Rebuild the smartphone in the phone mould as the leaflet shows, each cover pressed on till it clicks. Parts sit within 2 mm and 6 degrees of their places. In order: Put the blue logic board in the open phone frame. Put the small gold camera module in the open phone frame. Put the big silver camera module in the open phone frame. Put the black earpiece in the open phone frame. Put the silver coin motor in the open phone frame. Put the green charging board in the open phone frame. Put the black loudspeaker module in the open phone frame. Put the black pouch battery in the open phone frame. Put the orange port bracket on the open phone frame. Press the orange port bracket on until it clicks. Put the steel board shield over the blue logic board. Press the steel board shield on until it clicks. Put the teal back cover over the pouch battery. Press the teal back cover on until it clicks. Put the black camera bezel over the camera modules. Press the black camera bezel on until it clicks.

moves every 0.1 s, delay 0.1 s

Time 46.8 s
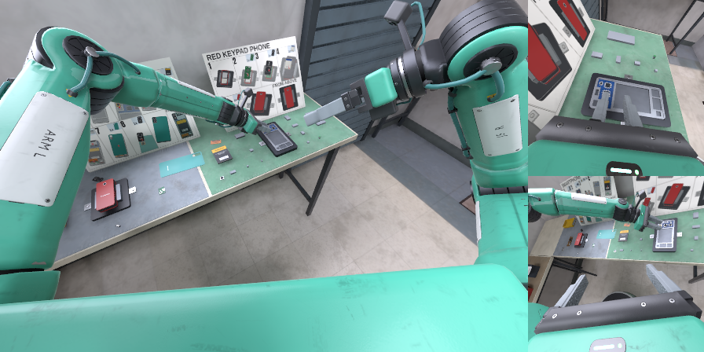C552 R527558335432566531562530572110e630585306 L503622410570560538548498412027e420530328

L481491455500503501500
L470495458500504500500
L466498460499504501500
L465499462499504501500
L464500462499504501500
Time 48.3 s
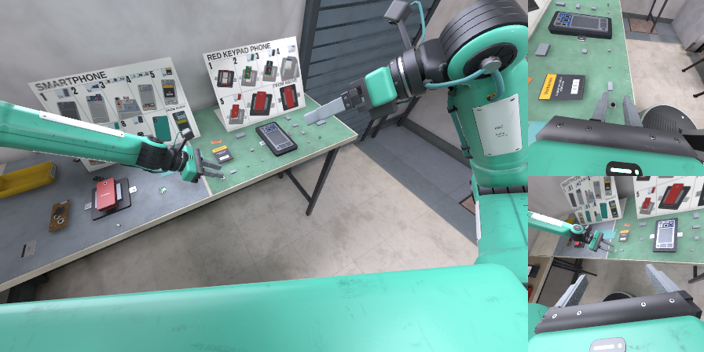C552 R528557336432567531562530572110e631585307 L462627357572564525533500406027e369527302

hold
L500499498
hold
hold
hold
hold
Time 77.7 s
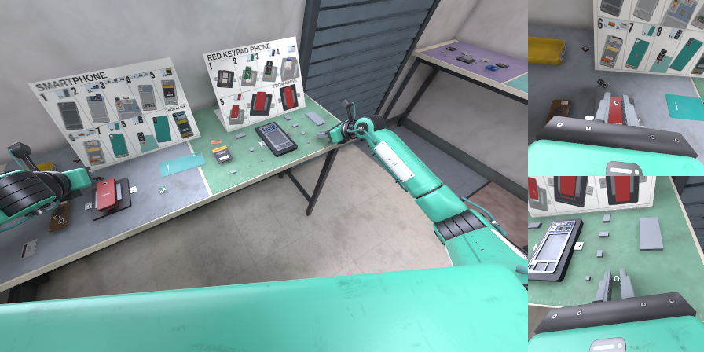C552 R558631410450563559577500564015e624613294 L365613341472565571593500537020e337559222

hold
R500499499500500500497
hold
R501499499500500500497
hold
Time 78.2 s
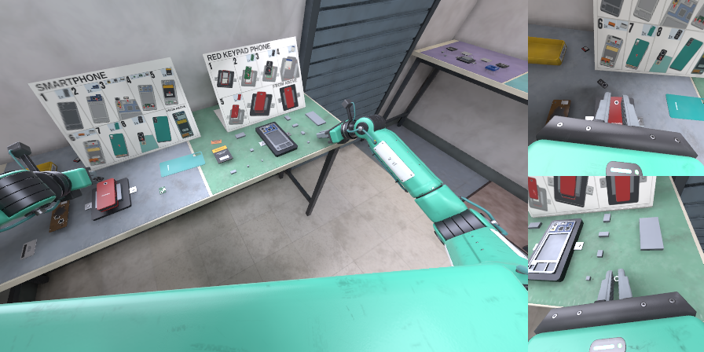C552 R558631410451564559577500564010e624613294 L365613341472565571593500537020e337559222

hold
hold
R497484498500498500500
R492470496500496500500
R477468491500494500500
R460474484500491500500
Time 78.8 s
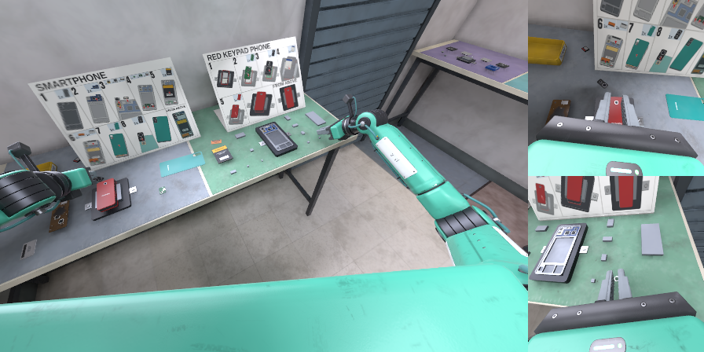C552 R556625409449564558575500566009e624611296 L365613341472565571593500537020e336559222

R450483480500490500500
R448491479500491500500
R447495478499491500500
R448497479499490500500e476509513
R450503479500490500500
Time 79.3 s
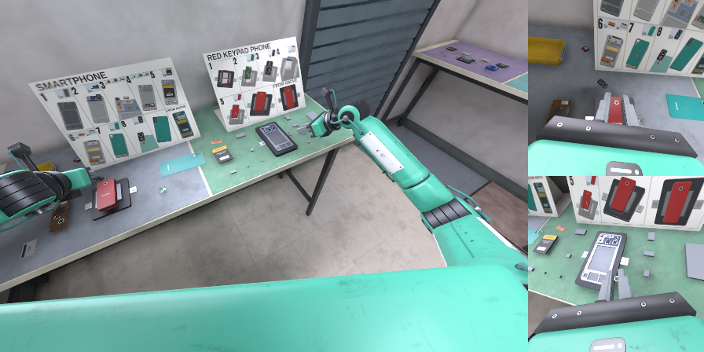C552 R530617400440564548563500578009e617612303 L365613341472565571593500537020e337559222

R456510481500491500500
R472516487500494500500
R488518494500496501500
R498512497
hold
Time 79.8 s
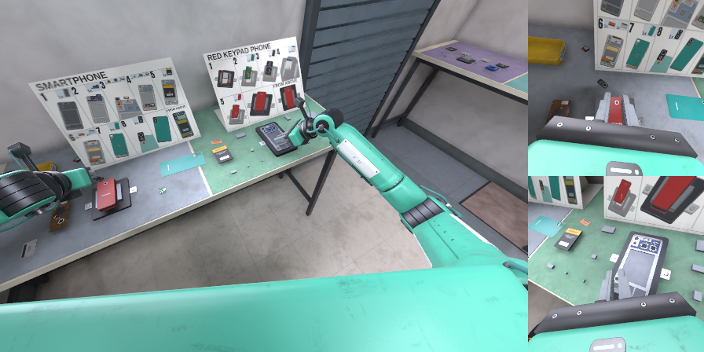C552 R511623392434564539552501586009e608617305 L365613341472565571593500537020e337559222

hold
hold
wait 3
R502503498
R502506496
R503507495501500500500
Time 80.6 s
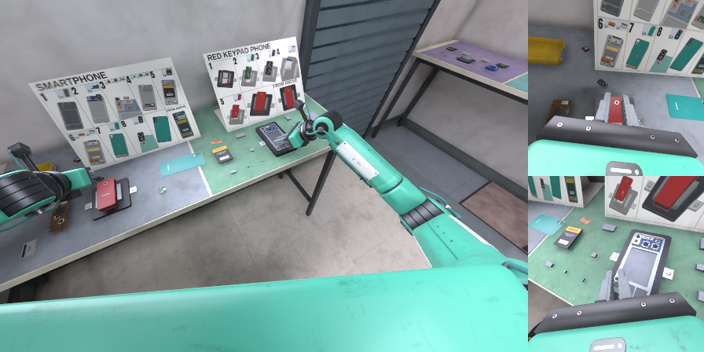C552 R511625392434564539551501586009e608617305 L365613341472565571593500537020e337559222

R503507495
R502506497
R501505499
hold
hold
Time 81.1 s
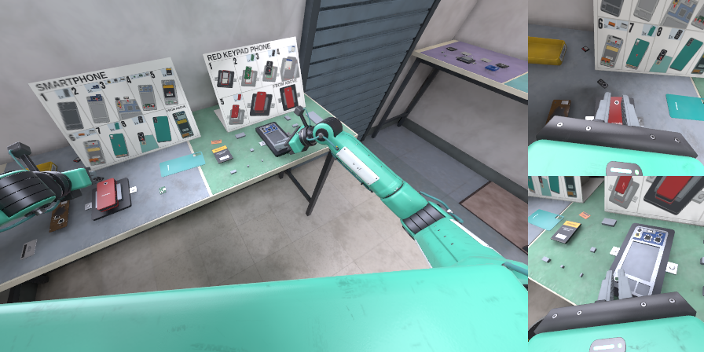C552 R512629390434564540551500586009e609619302 L365613341472565571593500537020e337559222

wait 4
R501498498
hold
R501500499
hold
hold
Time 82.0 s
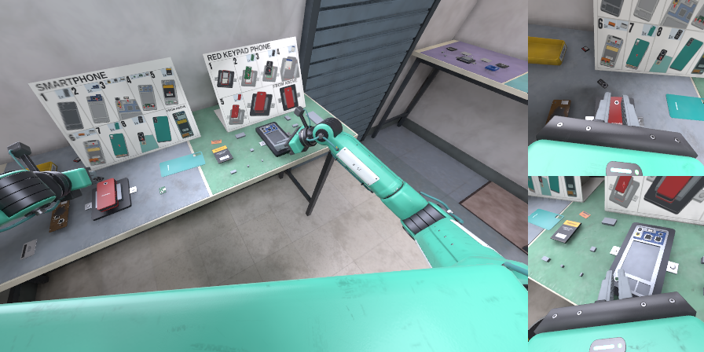C552 R512629390434564540551500586009e609619302 L365613341472565571593500537020e337559222

hold
hold
hold
R501499499500500500507
hold
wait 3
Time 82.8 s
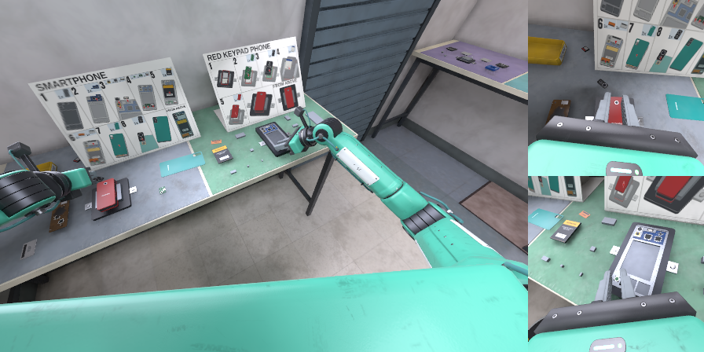C552 R512629390434564540551500586016e609619302 L365613341472565571593500537020e337559222

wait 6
R501500500
hold
hold
R496486497500497500526
R489474493500493500500
R473474487501490500500
R457483479500487501500
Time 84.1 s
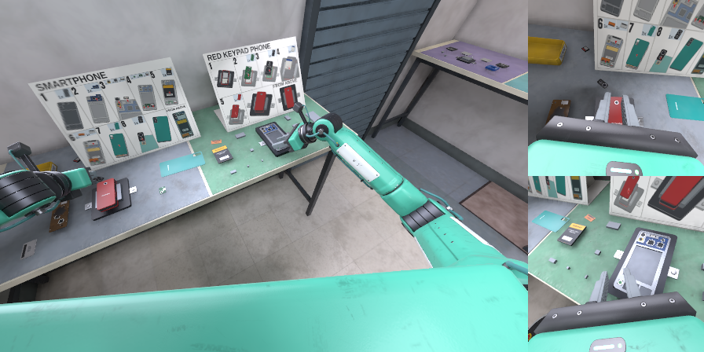C552 R510624389432564536547500588039e608617305 L365613341472565571593500537020e337559222

R449490476500486501500
R449496476500486501500
R449499475500486501500
R450499475501486501500
R450498475501486501500e462503512
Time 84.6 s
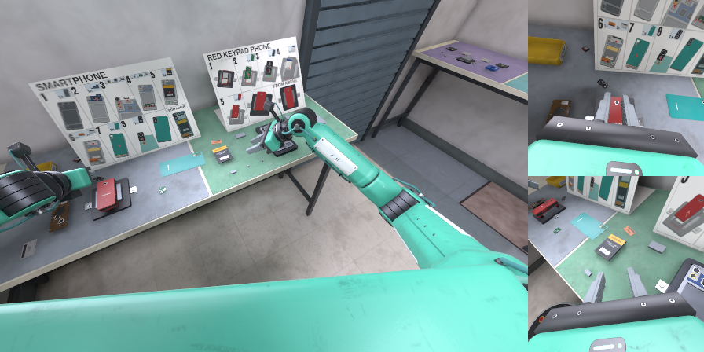C552 R480619376424563516521500598042e590617315 L365613341472565571593500537020e337559222

R450499475500487501500
R450499475500487501500
R450499475500486501500
R450499475500486500500
R451498476500487500500
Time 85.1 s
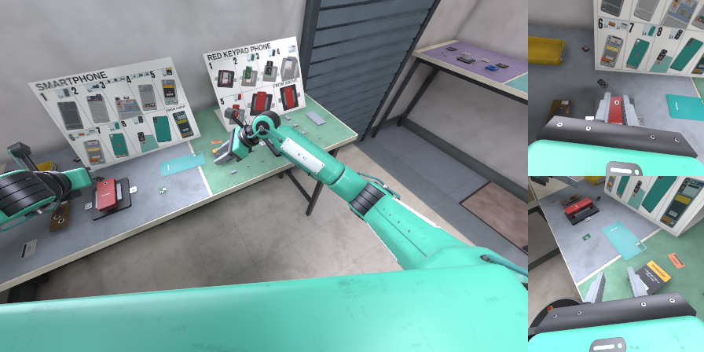C552 R452619363422562496495500600042e569616321 L365613341472565571593500537020e337559222

R451498475500487501500
R451499475500487501500e452494502
R451499475500487501500
R452500475500486501500
R454506477500486501500
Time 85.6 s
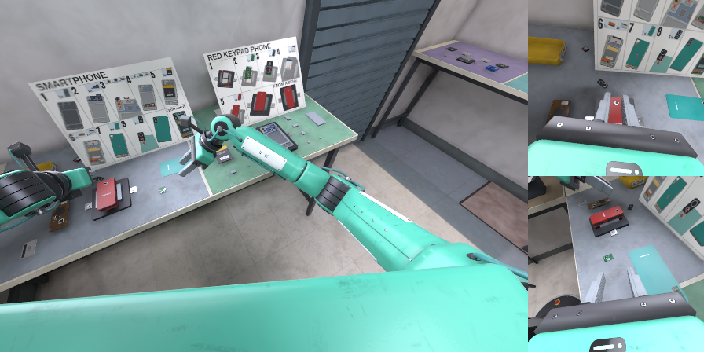C552 R427619351424561478472500596042e549613322 L365613341472565571593500537020e337559223

R459512479500487501500
R475518485500491501500
R491519493500495501500
R500513498500497500500
R501503499
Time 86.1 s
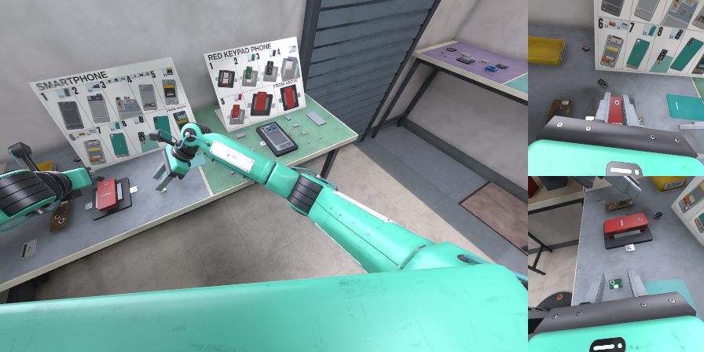C552 R410627343429560463453500588042e531610320 L365613341472565571593500537020e338559223

hold
hold
hold
hold
hold
hold
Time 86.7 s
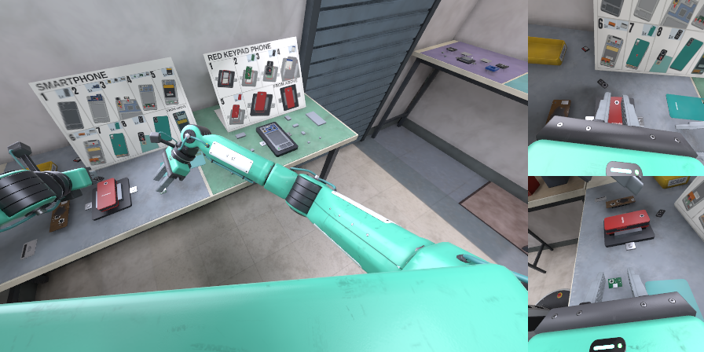C552 R410628342430561462452500588042e530609320 L365613341472565571593500537020e337559223

hold
R501498499
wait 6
R503505496501501501500
R504510494
R504511495
R502508498500500501500
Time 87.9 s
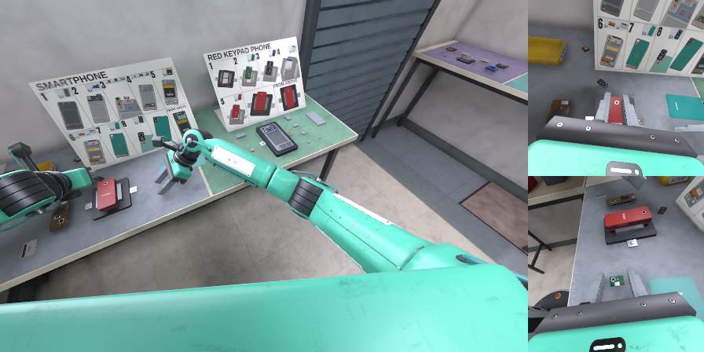C552 R411632341429560463453499588042e532612319 L365613341472565571593500537020e337559223

R501505499
hold
hold
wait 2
R501499500500500500497
hold
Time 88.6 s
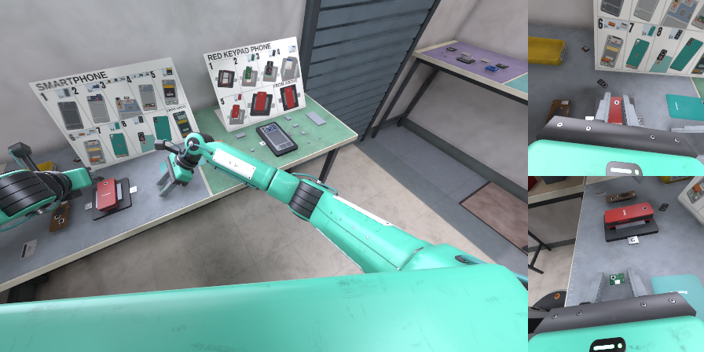C552 R411633341429560463453499588042e532613318 L365613341472565571593500537020e337559223

R501499499500500500497
hold
R501499499500500500497
hold
R501499499501500500497
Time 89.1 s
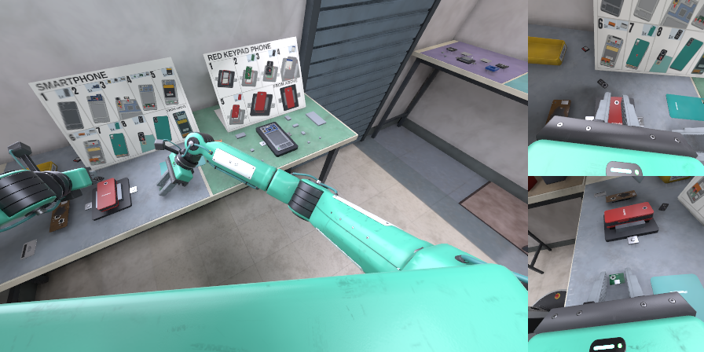C552 R411633341429560463453499588034e532613318 L365613341472565571593500537020e337559223

hold
R501499499500500500497
hold
R501499499500500500497
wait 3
R502485500500503500500e501500501
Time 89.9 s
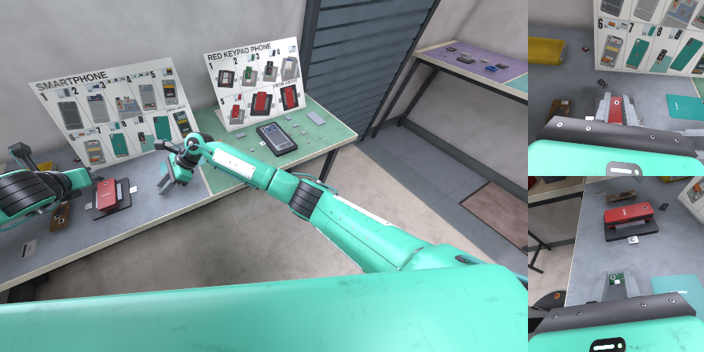C552 R411633341429560463453499588028e532613318 L365613341472565571593500537020e337559223

R504471502500507500500
R514467508500512500500
R526471514500516500500
R536481518500517500500
R541490520500517501500e540511500
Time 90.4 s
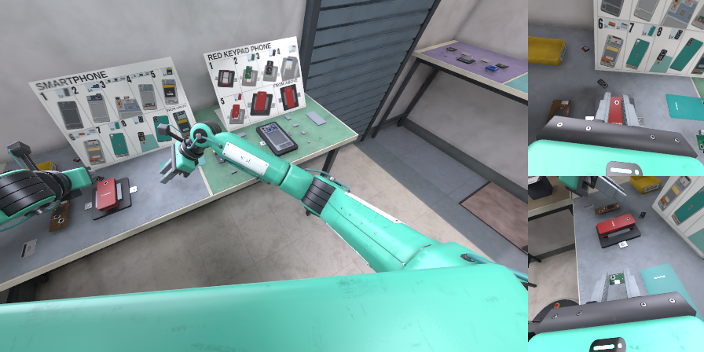C552 R419620346423560478472499596028e541613321 L365613341472565571593500537020e337559223

R544496522500518501500e540513496
R545498522500518500500e540511495
R546498522500517500500e539509494
R546499522500517500500e537508492
R546499522500518500500e535507491
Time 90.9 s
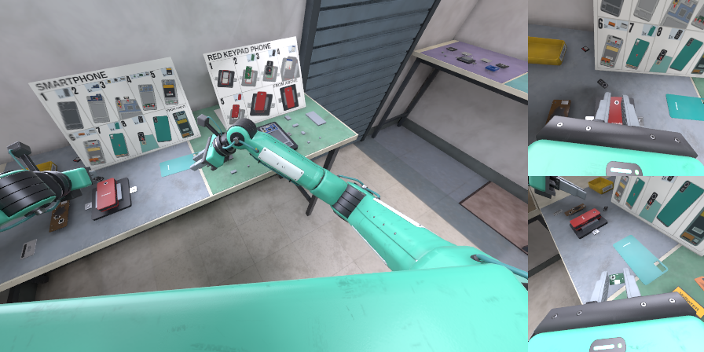C552 R443618358420560505505499600028e563619319 L365613341472565571593500537020e337559223

R547499522500518500500e533507490
R547499523500518500500
R547499523500517500500
R547499522500517500500
R548499522500518500500
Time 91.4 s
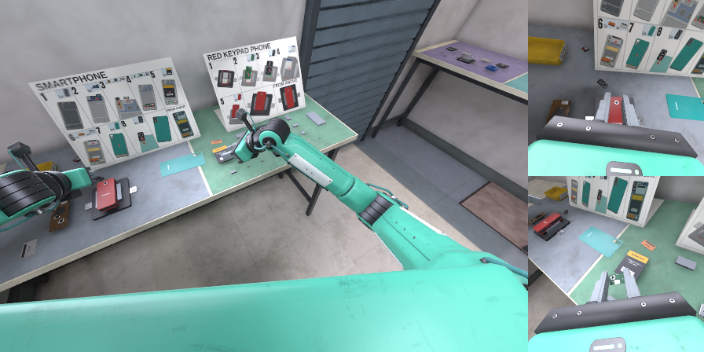C552 R470618372427560533541500591028e585623312 L365613341472565571593500537020e337559222

R548498522500518500500
R548499522500518500500
R548499522500518500500
R549499522500518500500
R549499521501518499500
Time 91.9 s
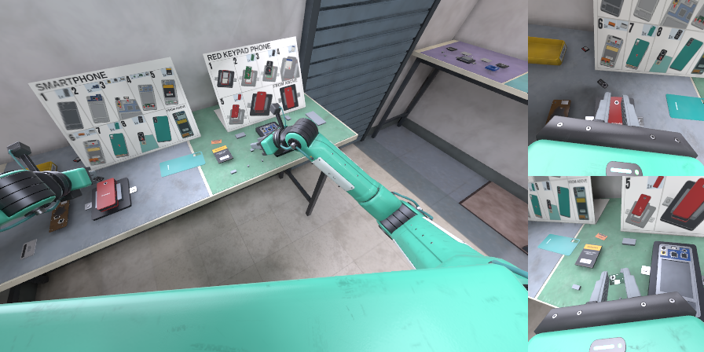C552 R494618383440560554567500574028e596624306 L365613341472565571593500537020e337559222

R547502520501518499500
R542508518500517500500
R536513515500516500500
R523517509500512500500
R511518504500507500500
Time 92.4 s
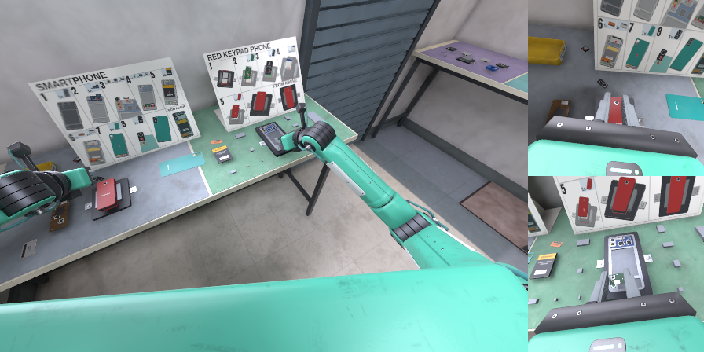C552 R516622393460560569587500550028e603625300 L365613341472565571593500537020e337559222

R503511500
hold
hold
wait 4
R501502500501501500500
R501506500
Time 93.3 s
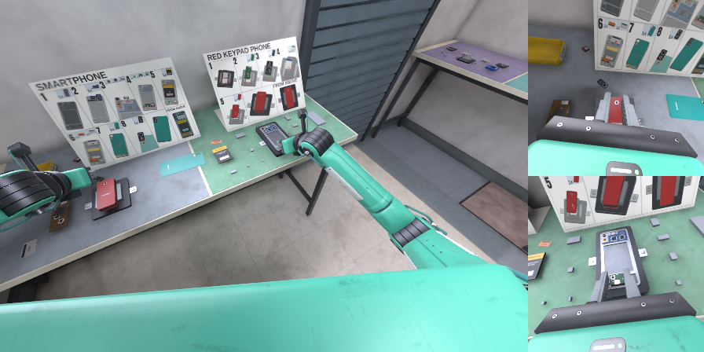C552 R517626394463560571588500547028e603628297 L365613341472565571593500537020e337559223

R501506499
R501504499
hold
hold
hold
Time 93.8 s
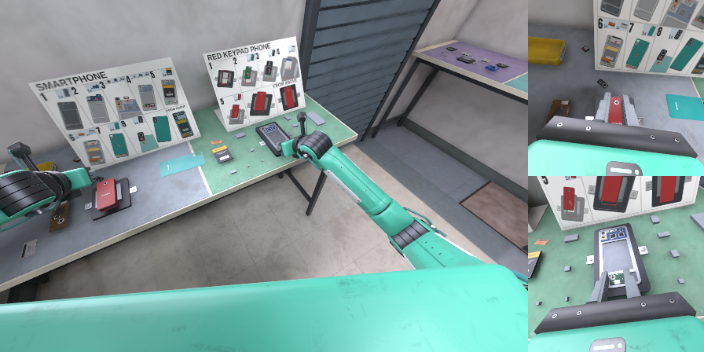C552 R517629394463559572589500546028e602629296 L365613341472565571593500537020e337559223

hold
hold
hold
R502499499500499500500
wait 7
R500499499
hold
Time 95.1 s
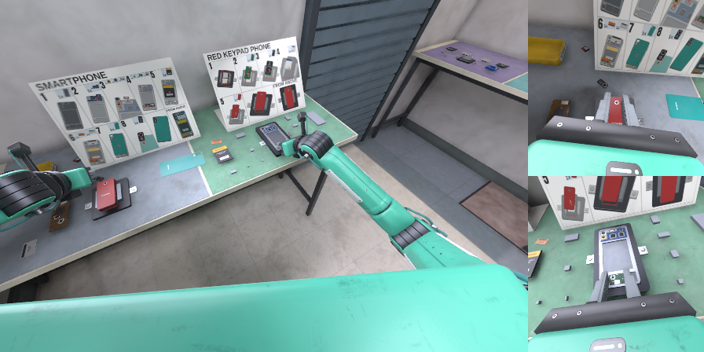C552 R517629394463559571588499547028e603629296 L365613341472565571593500537020e337559223

R500499499
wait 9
R502500500
hold
R501499499
hold
hold
hold
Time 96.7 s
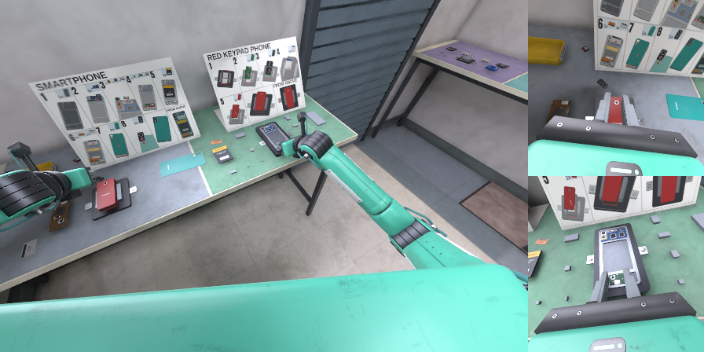C552 R517629394463559571588499547028e603629296 L365613341472565571593500537020e337559223

R501499499500500501507
hold
hold
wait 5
R504487498500503499500 L489500504499504500515
R510474495498505498500 L477502510498508500500
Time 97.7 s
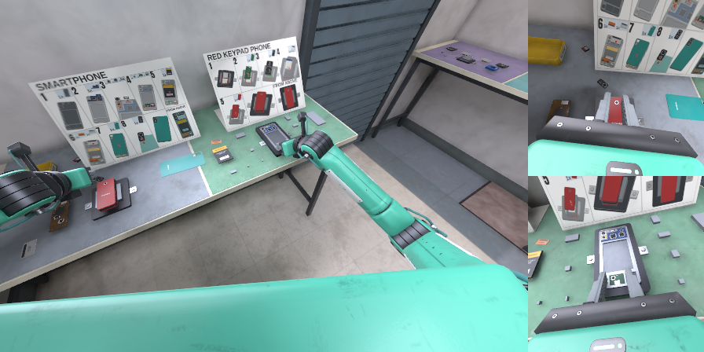C552 R517629394462559571588500547035e603629296 L365613341472565571593500537020e337559223

R524473486495508497500 L467504514497511499500
R538480478491511497500 L461505516497513499500
R546488474489511496500 L458504517497514499500
R549493473489511496500 L458504517496514499500
R550497472490511497500e524494485 L457504517496514500500
